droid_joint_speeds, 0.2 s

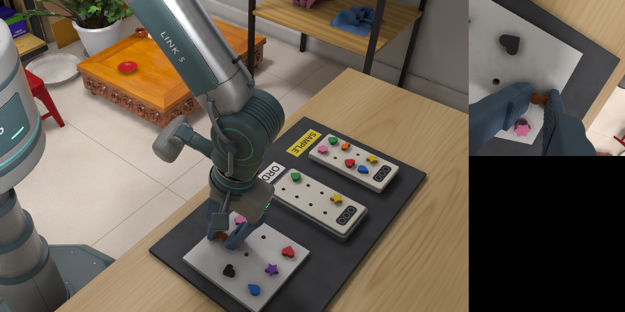R joints -3 62 80 1 50 -87, 619 30 29, -21 0 -98, -98 1 21, 19. Torso joints 321. Camera 885 -396 660, -35 64 -68, 88 48 0

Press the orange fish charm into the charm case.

[0.00, 0.00, -0.01, -0.01, 0.02, 0.01, 0.85, 0.000]
